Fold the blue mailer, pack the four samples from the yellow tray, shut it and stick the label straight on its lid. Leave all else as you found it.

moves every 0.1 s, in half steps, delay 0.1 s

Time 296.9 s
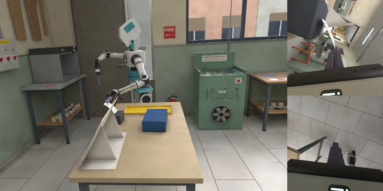C516 R366625824503598480490521597000e379546910 L420619632484500401554416491000e496597728

L500494500
hold
hold
hold
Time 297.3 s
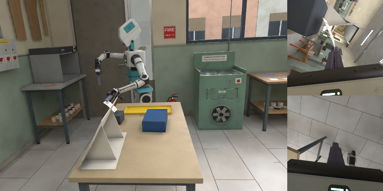C516 R366625824503598480490521597000e379546910 L420617632484499401557418491000e497597728

hold
L498476500
L489456507500504500500e510470485
L444462531496522503500
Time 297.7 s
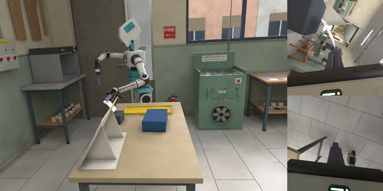C516 R366625824502598480490521597000e379546910 L420615632484499401557418491000e497596727

L398484556491538505500
L377498570489546507500
L372502575487548506500
L373506579487550506500
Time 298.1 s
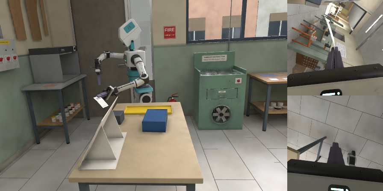C516 R366625824502598480490521597000e379546910 L398610644457492410556420481000e497594726

L377506586489552507500
L385508597491552507500
L394506608493552507500
L405506619495554507500
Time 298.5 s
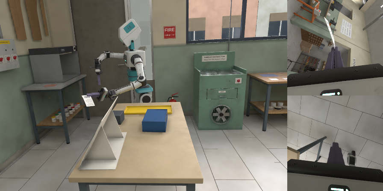C516 R366625824502598480490520597000e379546910 L372611664428483432551420467000e490600728

L414506625497554506500e477490491
L420506627497554506500e469484488
L426504630497554506500e463484487
L439502638498558502500
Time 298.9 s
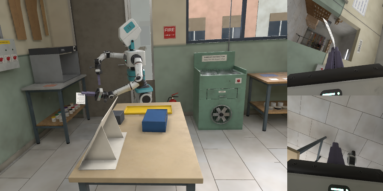C516 R366625824502598480490520597000e379546910 L354612690409477465539422451000e485599728

L452498643498560500500
L472496648497560496500
L487496654497562492500
L499492653495562489500
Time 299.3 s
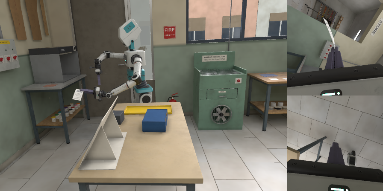C516 R366625824502598480490520597000e379546910 L345612722403478507514420441000e478595724

L506490652495562489500
L514492651495562489500
L525492644495562491500
L542492632493564493500
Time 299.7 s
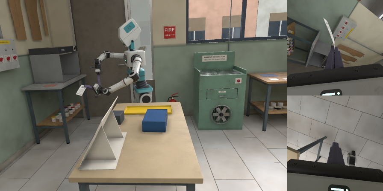C516 R366625824502598480490521597000e379546910 L347610754414486549482419445000e473587721

L560492622493564493500e465470494
L577494608491564493500
L589492598491564495500
L595494592493564495500
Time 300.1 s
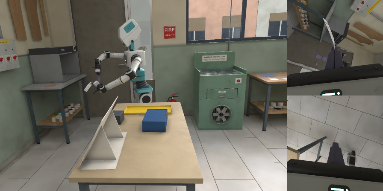C516 R366625824502598480490521597000e379546910 L360608779445493583456418464000e466582720

L594494588493562495500
L582494572492554497500
L564496554494542497500
L537498531496524500500
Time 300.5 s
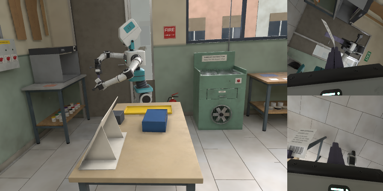C516 R366625824502598480490521597000e379546910 L379607796483499599444418490000e460580720

hold
L502500500500502500500
hold
B499500500
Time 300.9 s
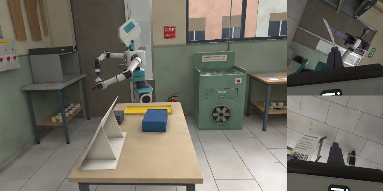C516 R366625824502598480490521597000e379546910 L382607799490501599443418495000e458580721

B494500498
B486500494
B475500490
B465500487
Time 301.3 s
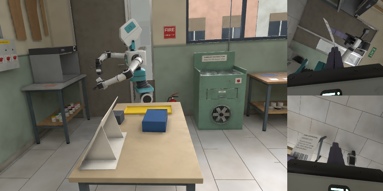C516 R369625826502598480491521597000e382546911 L385607800491500600443418495000e460580722

B456501484
B449501481
B442501479
B438501477
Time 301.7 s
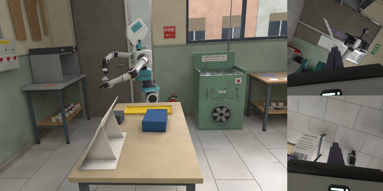C516 R387625835501598479496521598000e403546919 L402607809496500600443418498000e471580726

B435502475
L500500500 B433502474
R500500500 B433502475
B434501476
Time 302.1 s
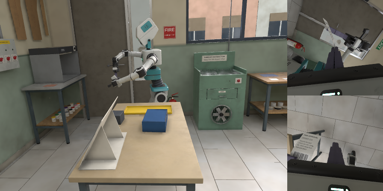C516 R415625847500598479503521598000e436546929 L427607820504500600443418502000e490580731

B438501477
B443501478
L498500500 B449501480
B456501483
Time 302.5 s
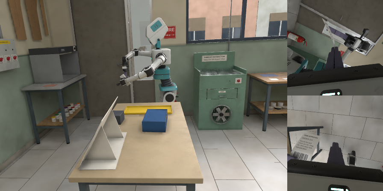C516 R441625855498598479510521597000e468546937 L451607828510500599443418506000e508580735

B465501487
B475500491
B485500494
B494500497
